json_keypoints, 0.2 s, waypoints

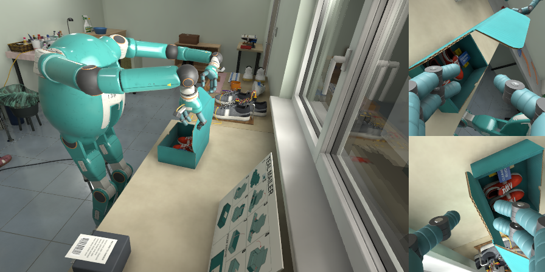R 602 -198 1031, 0 40 -92, -94 31 14, 38, tips 0 -28 146, 12 27 147, -12 27 147. L 554 196 1046, 1 -88 -47, -54 -40 74, 38, tips 0 28 146, 12 -27 147, -12 -26 147. Base. Camera 842 -1039 1476, -19 85 -49, 96 26 6
{"right": {"points": [602.3, -246.3, 1141.0, 629.4, -207.3, 1027.1, 574.8, -189.3, 1035.0], "thumb": [0.0, -28.2, 145.6], "index": [11.5, 27.3, 146.6], "middle": [-11.5, 26.7, 146.6]}, "left": {"points": [552.6, 301.9, 1102.4, 538.2, 184.5, 1067.0, 569.5, 207.7, 1024.4], "thumb": [0.0, 28.4, 145.8], "index": [11.5, -26.8, 146.5], "middle": [-11.5, -26.3, 146.9]}, "base": [0.0, 0.0, 0.000]}

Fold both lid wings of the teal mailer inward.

{"right": {"points": [602.3, -246.7, 1140.5, 629.0, -207.5, 1026.6, 575.0, -189.8, 1034.5], "thumb": [0.0, -27.5, 146.0], "index": [11.5, 26.4, 146.6], "middle": [-11.5, 26.0, 146.7]}, "left": {"points": [563.9, 297.7, 1113.1, 540.7, 186.5, 1064.7, 578.2, 210.5, 1026.9], "thumb": [0.0, 28.6, 145.2], "index": [11.5, -26.4, 146.1], "middle": [-11.5, -26.6, 146.9]}, "base": [-0.5, 0.6, 0.000]}
